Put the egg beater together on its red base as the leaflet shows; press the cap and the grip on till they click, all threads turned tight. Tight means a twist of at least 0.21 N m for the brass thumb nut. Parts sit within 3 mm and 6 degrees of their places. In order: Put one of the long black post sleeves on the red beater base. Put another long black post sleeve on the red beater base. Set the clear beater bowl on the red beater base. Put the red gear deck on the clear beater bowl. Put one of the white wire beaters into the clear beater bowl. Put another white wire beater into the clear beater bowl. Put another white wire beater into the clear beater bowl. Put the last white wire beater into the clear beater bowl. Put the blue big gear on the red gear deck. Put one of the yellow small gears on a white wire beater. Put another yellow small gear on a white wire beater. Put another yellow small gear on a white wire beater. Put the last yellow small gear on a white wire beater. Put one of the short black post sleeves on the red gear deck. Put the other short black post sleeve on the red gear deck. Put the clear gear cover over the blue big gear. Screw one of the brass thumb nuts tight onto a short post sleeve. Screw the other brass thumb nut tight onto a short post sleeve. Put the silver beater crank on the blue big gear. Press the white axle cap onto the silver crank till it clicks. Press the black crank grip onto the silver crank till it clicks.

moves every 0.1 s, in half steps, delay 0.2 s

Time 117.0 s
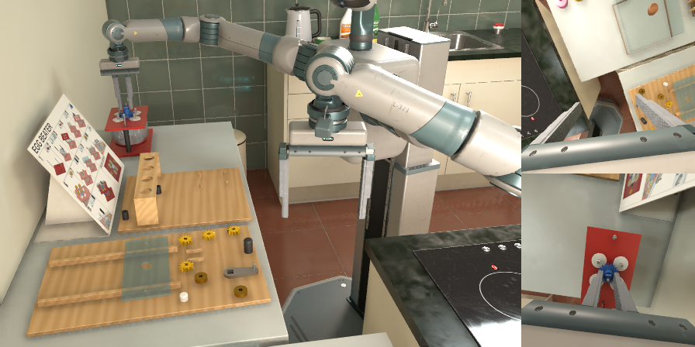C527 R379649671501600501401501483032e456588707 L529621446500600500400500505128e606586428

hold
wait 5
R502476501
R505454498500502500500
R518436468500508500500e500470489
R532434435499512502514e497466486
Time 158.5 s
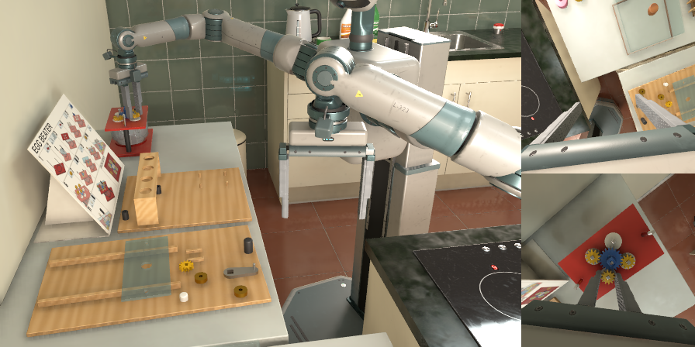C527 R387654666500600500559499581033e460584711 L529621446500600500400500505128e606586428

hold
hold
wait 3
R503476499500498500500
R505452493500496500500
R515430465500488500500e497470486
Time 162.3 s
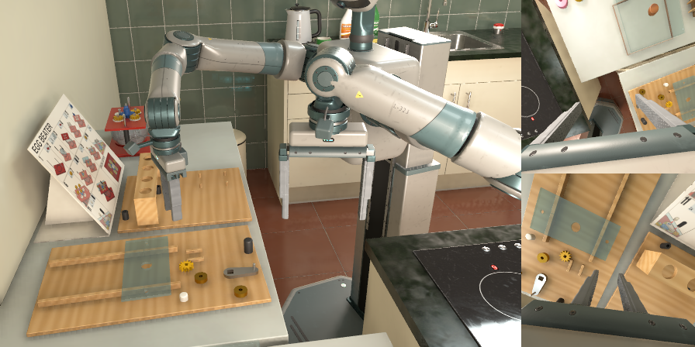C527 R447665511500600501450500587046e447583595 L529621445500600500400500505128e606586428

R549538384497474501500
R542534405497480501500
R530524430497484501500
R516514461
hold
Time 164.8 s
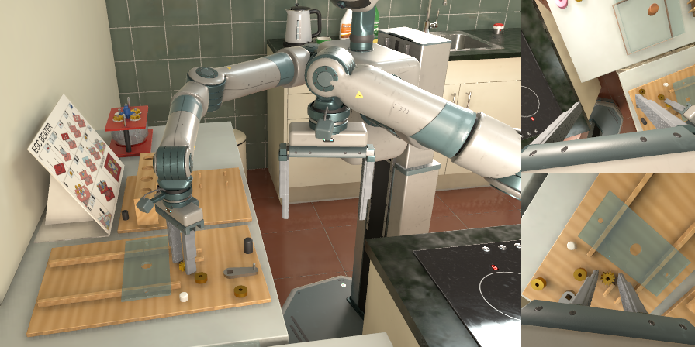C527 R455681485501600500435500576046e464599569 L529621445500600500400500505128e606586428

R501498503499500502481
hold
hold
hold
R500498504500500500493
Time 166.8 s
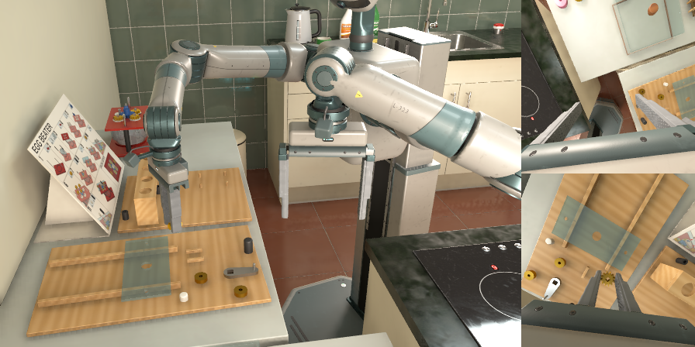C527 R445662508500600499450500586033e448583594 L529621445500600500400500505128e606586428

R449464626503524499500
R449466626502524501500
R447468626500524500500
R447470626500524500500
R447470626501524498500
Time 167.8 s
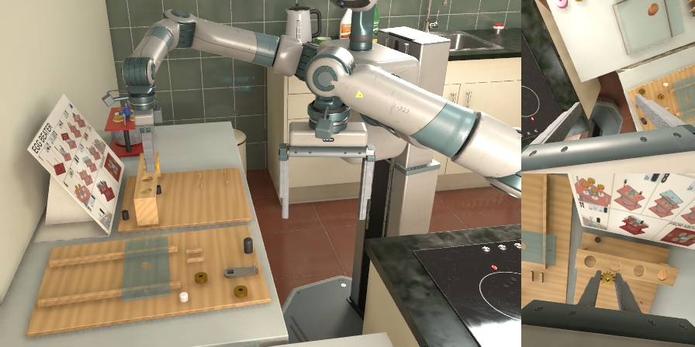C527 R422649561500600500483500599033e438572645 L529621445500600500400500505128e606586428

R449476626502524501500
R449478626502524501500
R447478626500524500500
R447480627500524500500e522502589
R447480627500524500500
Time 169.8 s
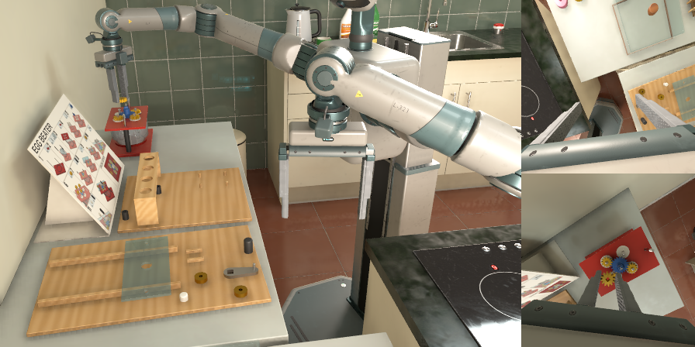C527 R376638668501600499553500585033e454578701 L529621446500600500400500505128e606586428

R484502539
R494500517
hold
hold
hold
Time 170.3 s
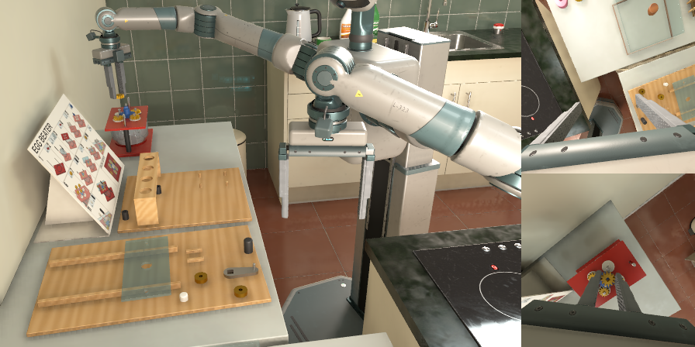C527 R372639677500600500558500581033e454579701 L529621446500600500400500505128e606586428

hold
hold
R504498500
R505498498
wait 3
R497510503
R493526508
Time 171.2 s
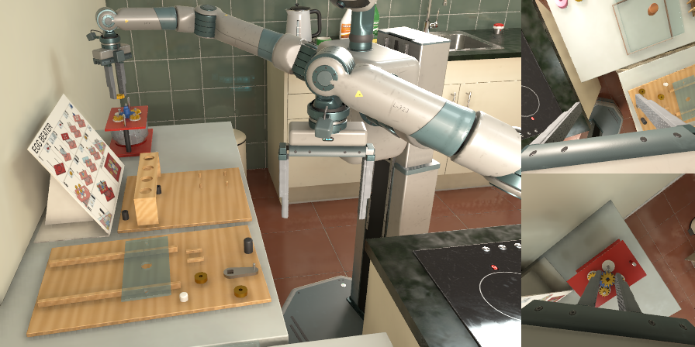C527 R372640677500600500558500581033e454579701 L529621446500600500400500505128e606586428

R490540509
R490548509
R493542506
R499534504
R501524503
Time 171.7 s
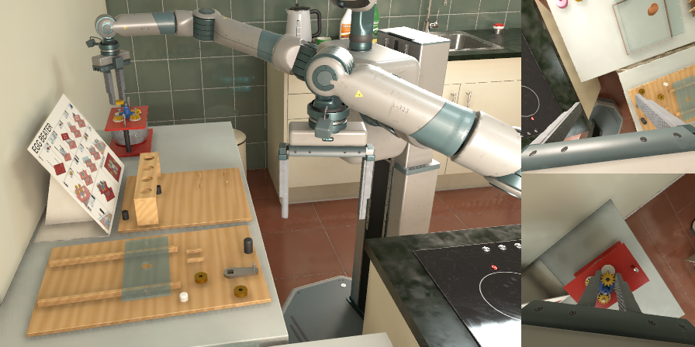C527 R370647678500600500558500581033e453582700 L529621446500600500400500505128e606586428

R502520501
R502518501500502500500
R502518501
hold
hold
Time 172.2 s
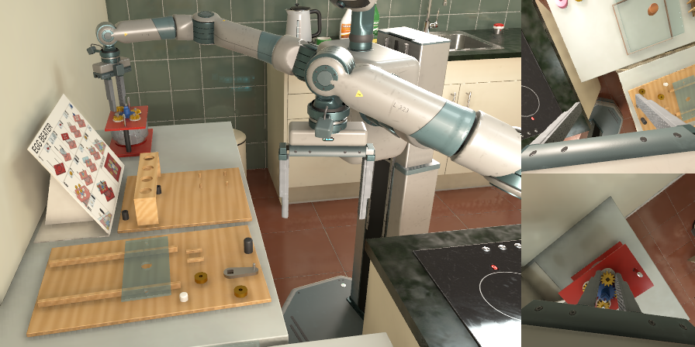C527 R370653679500600500559500581033e452585701 L529621446500600500400500505128e606586428

hold
hold
R502506501
R502512501
hold
R504504501500500500510
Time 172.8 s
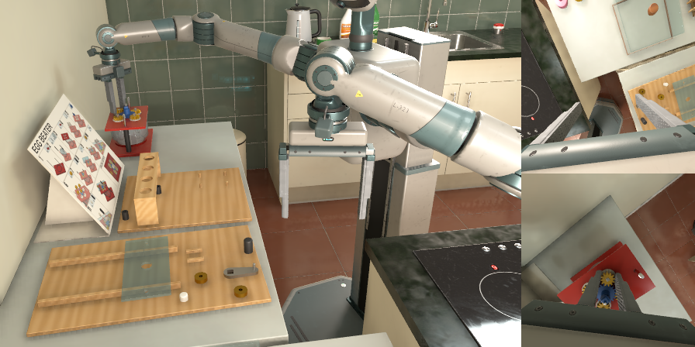C527 R370654679500600500559500581033e452585701 L529621446500600500400500505128e606586428

R504500501
hold
hold
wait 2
R503476499
R505452493500498500500
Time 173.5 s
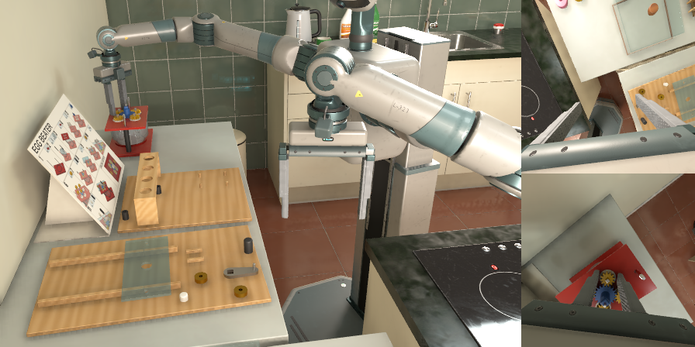C527 R370655679500600500559500581043e452586701 L529621446500600500400500505128e606586428

R511424470500494500500
R520412441500490500491
R528422408500488500500
R534440385500486500500e493464472
R539464372500486500500e487468465
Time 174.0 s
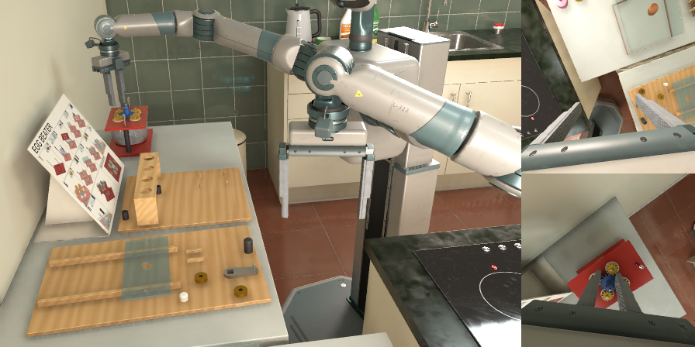C527 R372642670500600500555500583034e453580699 L529621446500600500400500505128e606586428

R543480367500486500500
R544492365500486500500
R541498366498486499500
R541504366498486499500
R541508366498486499500
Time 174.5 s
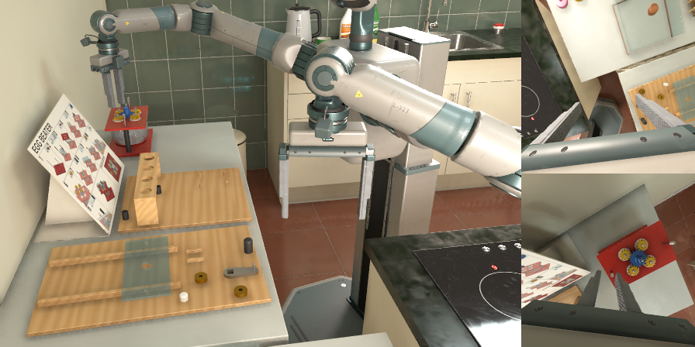C527 R381637639500600501545500589034e450575692 L529621446500600500400500505128e606586428

R542512364498486499500e472488430
R542514364498486499500
R541518366500486500500
R543520367500486500500
R542522368498486499500
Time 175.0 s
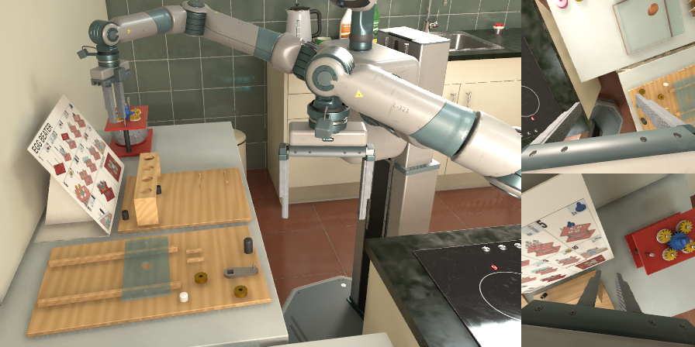C527 R389640613500600501537500593034e444572678 L529621445500600500400500505128e606586428

R542522368498486499500
R540524368498486499500
R540524368498486499500e482504393
R540528368498486499500
R540530370500486500500
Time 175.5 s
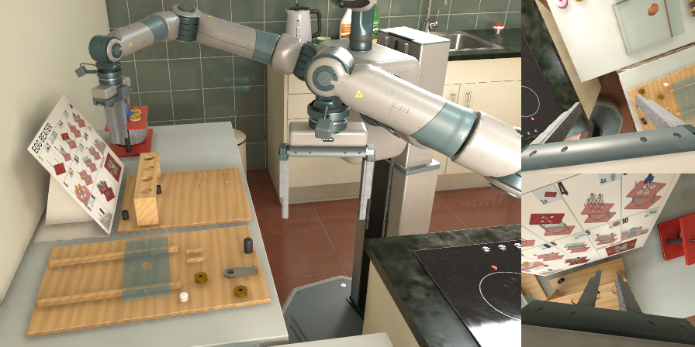C527 R397645584500600500527499596034e439573658 L529621445500600500400500505128e606586428

R540530370499486502500
R539530372499486502500
R540532374497486501500
R537532377497486501500
R533528399498488499500
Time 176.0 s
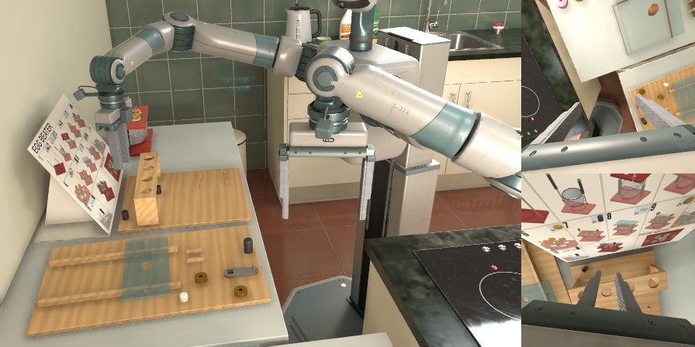C527 R405652555500600501516499599034e438576634 L529621445500600500400500505128e606586428

R523520425
R515512461
R508504484
hold
hold
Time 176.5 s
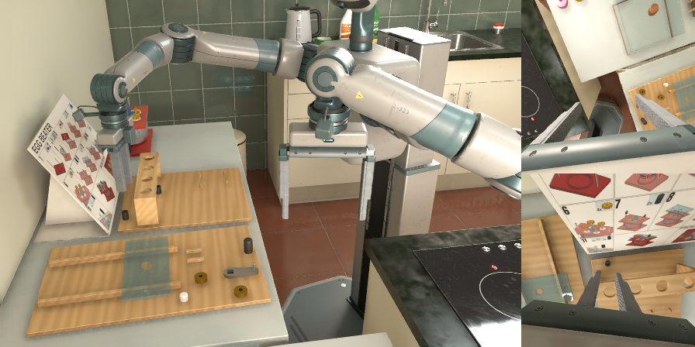C527 R410657540501600501511499599034e439580620 L529621445500600500400500505128e606586428

hold
hold
hold
R500498504
R500498506
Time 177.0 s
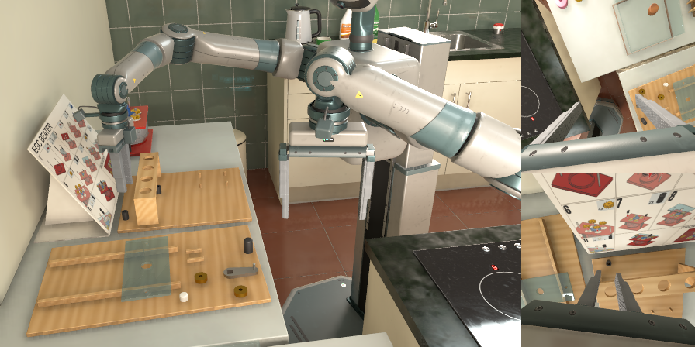C527 R410657540500600500511500599034e439580620 L529621445500600500400500505128e606586428

R498498506
hold
R500498504
hold
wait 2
R492512504
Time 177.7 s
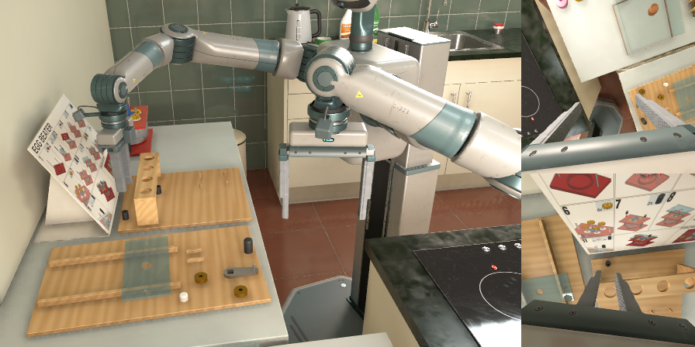C527 R410657540500600500511500599034e439580620 L529621445500600500400500505128e606586428

R486526503
R486546503
R490556503
R497564503
R499566502
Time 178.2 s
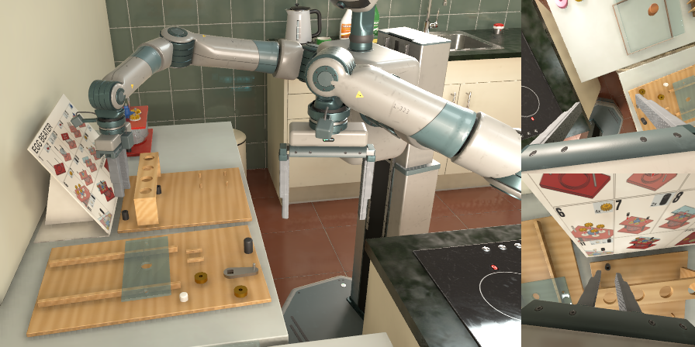C527 R407663540501600500511500599034e438584619 L529621445500600500400500505128e606586428

R501566503
R501562503
R501552503
R501536503e501518492
R501520503
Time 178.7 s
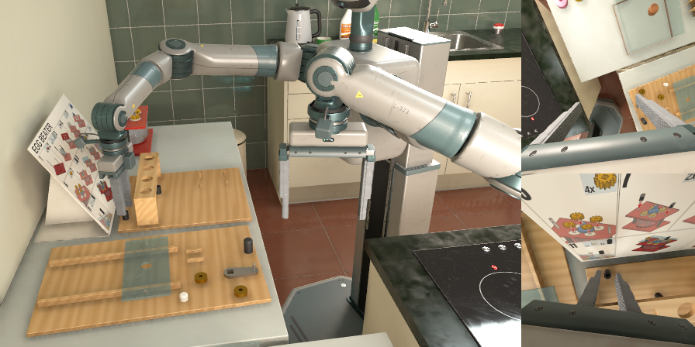C527 R407678540501600500511500599034e437592618 L529621445500600500400500505128e606586428

hold
hold
hold
R501498503499500502466
hold
hold
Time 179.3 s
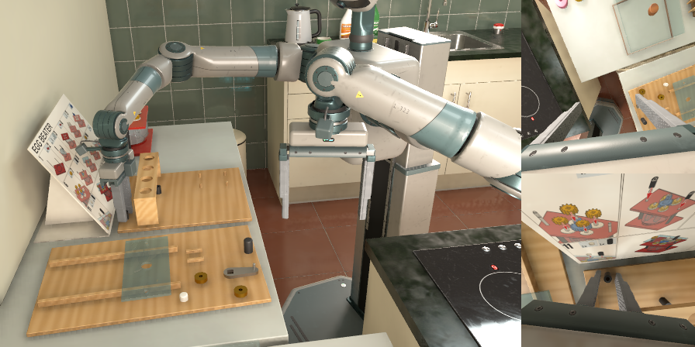C527 R407680540500600500511500599029e438593618 L529621445500600500400500505128e606586428

hold
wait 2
R503476503
R503450503
R500412504
R500390513
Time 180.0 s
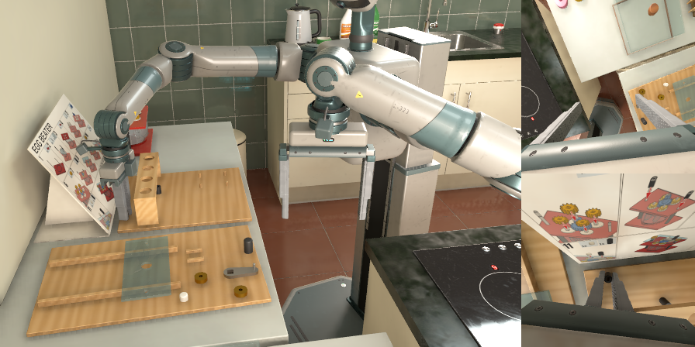C527 R407678540500600500511500599017e438590619 L529621445500600500400500505128e606586428

R493394547
R485414588
R477438620501500498500
R474450633
R475456636
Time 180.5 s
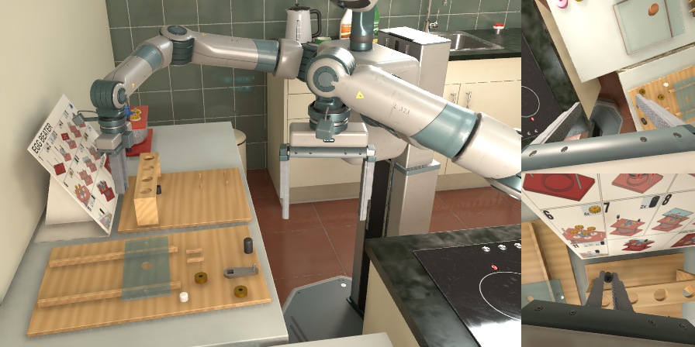C527 R405659549499600500511500599017e437579631 L530621445500600500400500505128e606586428

R476458634
R475460636e509482608
R475462636e514482605
R475464638
R475466638
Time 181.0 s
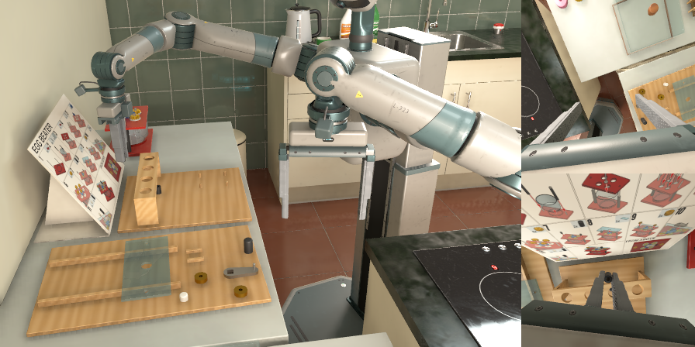C527 R400650577500600500511500599017e438575656 L529621445500600500400500505128e606586428

R474466640
R472468639
R474470640
R475472638
R474474640e533502578
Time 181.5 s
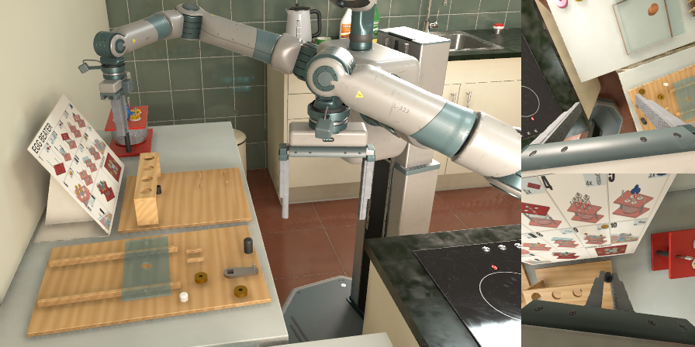C527 R393642610500600500511500599017e444574679 L529621445500600500400500505128e606586428

R474476640e533502572
R475480638e533506567
R477486632e531510560
R481494610
R485500582
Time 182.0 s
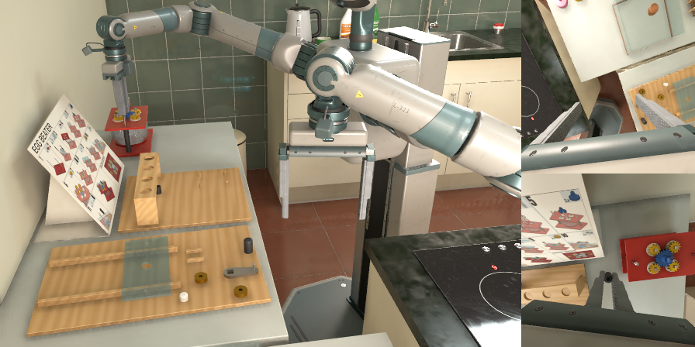C527 R388638636500600500511500599017e452575696 L529621446500600500400500505128e606586428

R491502548
hold
R502498507
hold
hold
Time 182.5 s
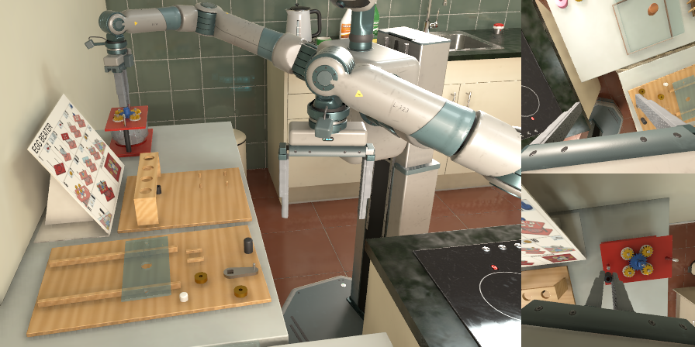C527 R385638650500600500511500599017e454577700 L529621446500600500400500504128e606586428

hold
hold
hold
R503498497
hold
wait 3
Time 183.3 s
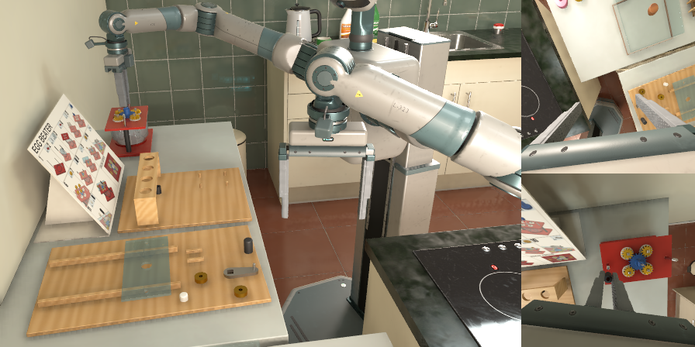C527 R385638649500600500511500599017e454577700 L529621446500600500400500505128e606586428

R495512502
R489524502
R489532502
R490530503
R495526502
R499522502
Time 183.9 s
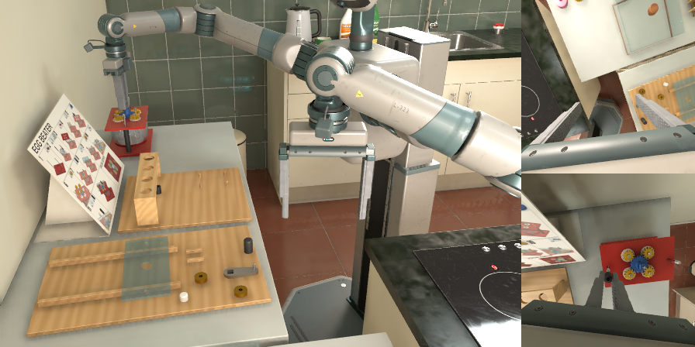C527 R383642649500600500511500599017e453579699 L529621446500600500400500505128e606586428

R502514501
hold
hold
hold
R502516501
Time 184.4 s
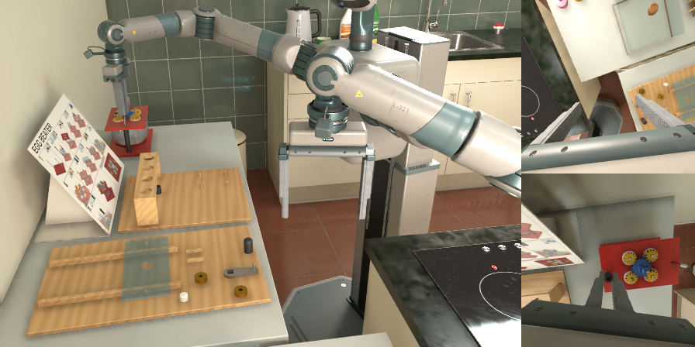C527 R383645649500600500511500599017e453580699 L529621446500600500400500505128e606586428

R502532501
R501542503
R501542503
R501550503
R501552503
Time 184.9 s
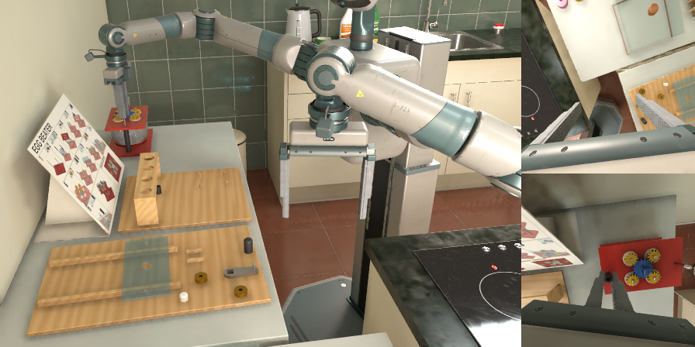C527 R383648649499600500511500599018e452581700 L530621445500600500400500505128e606586428

R502526501
R504502500499500502517
hold
hold
hold
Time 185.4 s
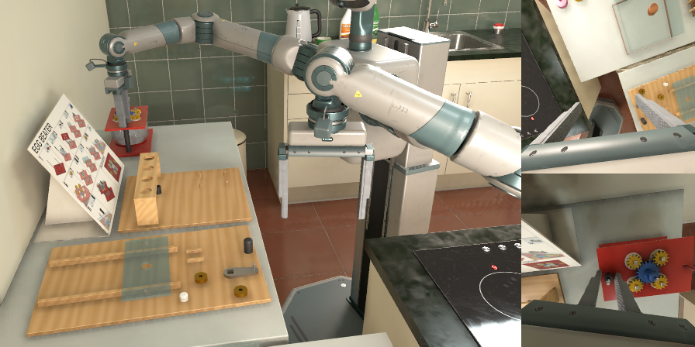C527 R383655649500600500511500599034e452584700 L530621446500600500400500505128e606586428

hold
hold
hold
R502478501
R503454499
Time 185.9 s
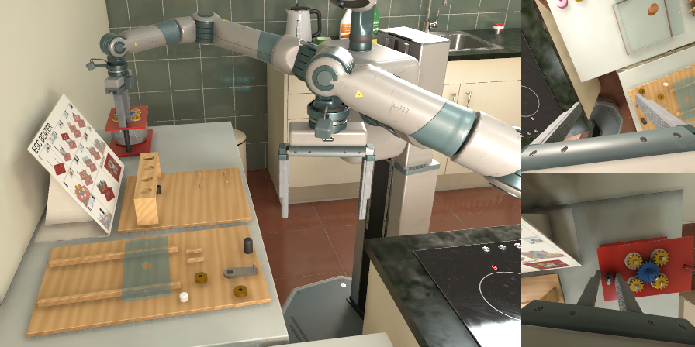C527 R383655649500600500511500599034e452584700 L529621446500600500400500505128e606586428

R509424488499496504500e504468495
R519410473498494506500e508460496
R538428444497490509500e509464499
R555456416497488514500
R568486397498486516500
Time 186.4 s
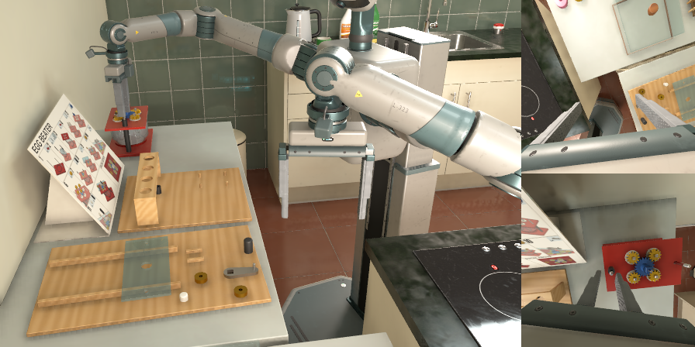C527 R386642645496600499508501600034e454578700 L529621446500600500400500505128e606586428

R571502388498486518500
R572512386496486518500
R574516387496486518500e486490474
R573520388496484518500e482488463
R572522390498484518500e477486453
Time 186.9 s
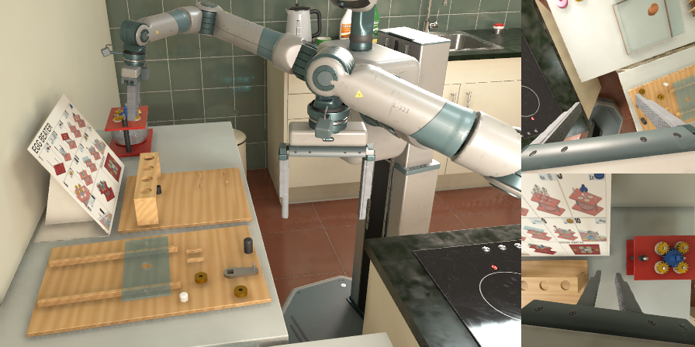C527 R400642622483599497498503600034e453576698 L529621445500600500400500504128e606586428

R571526390498484518500e471492445
R571530390498486518500e468488431
R571534390498486518500
R570536391498486516500
R569542395500484517500
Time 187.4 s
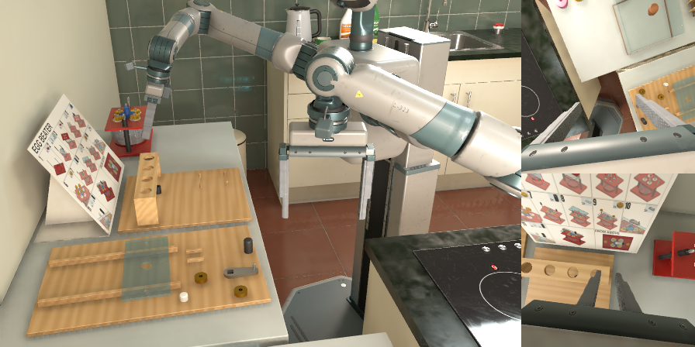C527 R415648598470595494486502599034e447573686 L529621445500600500400500505128e606586428

R565548400500486517500e463506393
R552558423499488515500e470516408
R536566449498492510500
R520572475
R510576491
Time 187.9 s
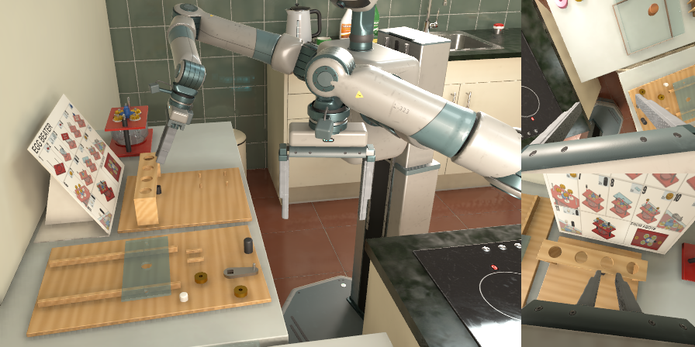C527 R427659578460591491477500597034e440574665 L529621445500600500400500505128e606586428

R503570499
R501558503e490538492
R501536503e495522492
hold
hold
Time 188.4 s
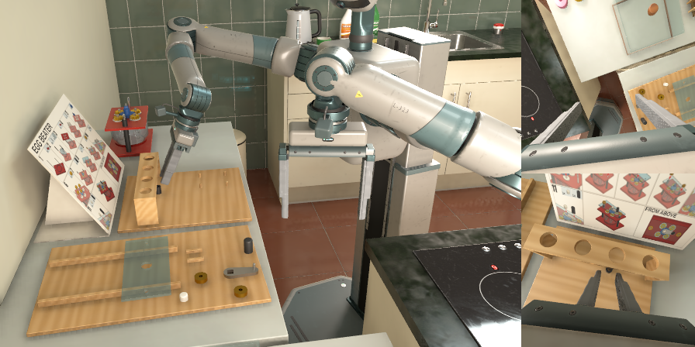C527 R428673577459591490476500597034e437583662 L529621445500600500400500505128e606586428

hold
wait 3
R499498504
hold
hold
hold
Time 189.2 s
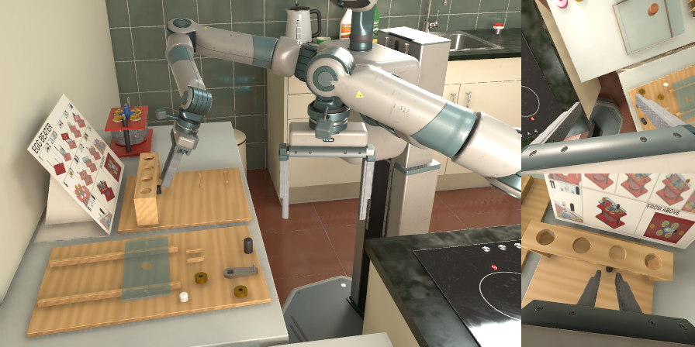C527 R428673577459591490476500597034e437584662 L529621445500600500400500505128e606586428

R495508502
R487516501
R481524499
R479526499
R482522498
R484516498
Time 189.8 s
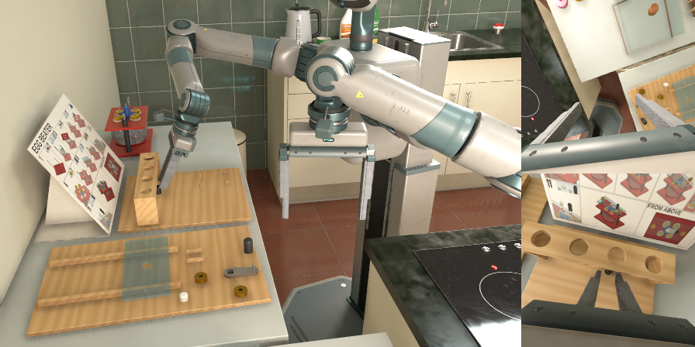C527 R425677577459591490476500597034e437586662 L529621445500600500400500505128e606586428

R492510499
hold
hold
hold
R501498503500500500466
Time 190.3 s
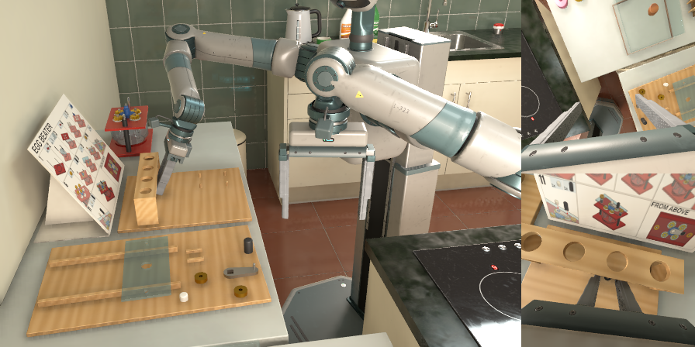C527 R422680576459591490476500597034e436588661 L529621445500600500400500505128e606586428

hold
hold
hold
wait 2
R511486504
R523472506
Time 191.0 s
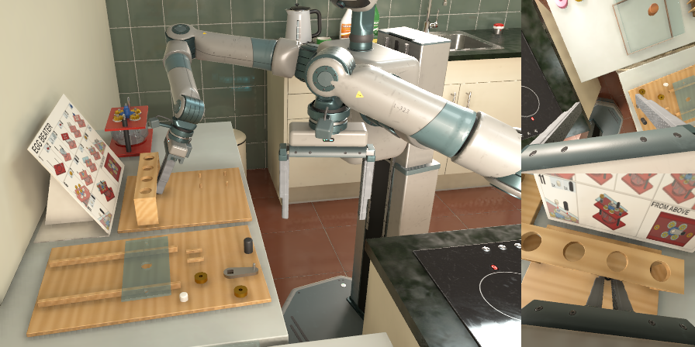C527 R422679576459591490476500597016e437588661 L529621445500600500400500505128e606586428

R529456509e505470504
R528444510e508460507
R519418507e512446509
R510396508e517436517
R494388528e525434541
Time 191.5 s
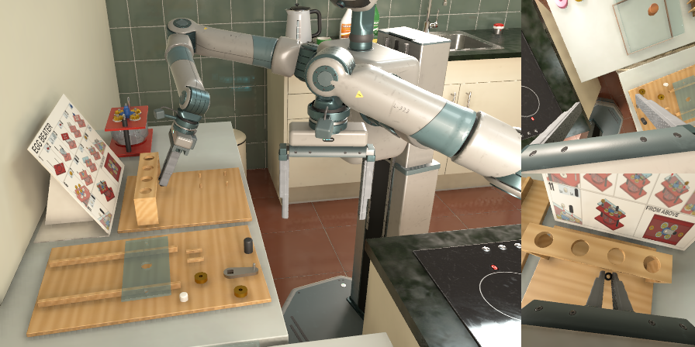C527 R427668577459591490476500597016e438582663 L529621445500600500400500505128e606586428

R481396553e531446571
R465418583e537468601
R455438605e543488620
R449454620e549504627
R447464626e553514622
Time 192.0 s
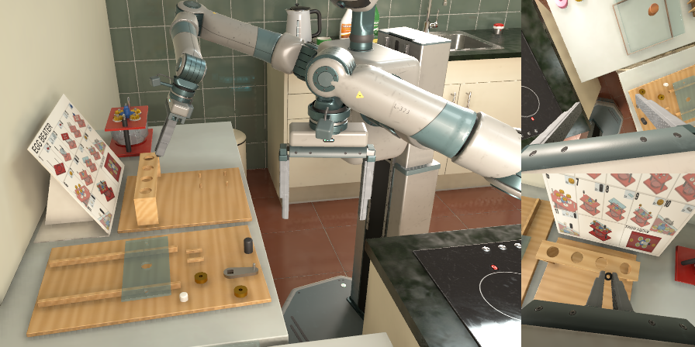C527 R422650589459591490476500597016e445571679 L529621445500600500400500505128e606586428

R445468627e556524619
R445472627e559526611
R445474627e560532603
R447476627e562530593
R447478627e561532584
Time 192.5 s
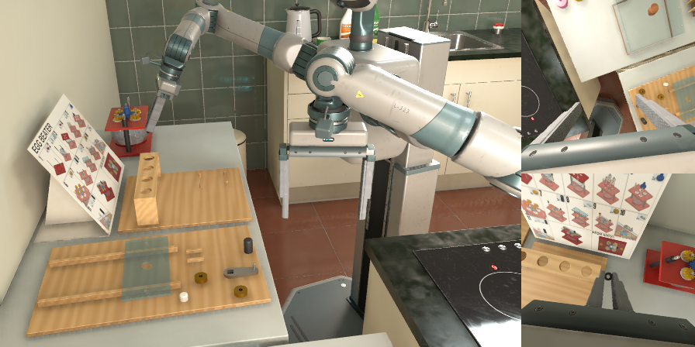C527 R409643618459591489476500597016e458576705 L529621445500600500400500504128e606586428

R447480627e558534575
R445480627e555532565
R445482627
R444484629
R446484629
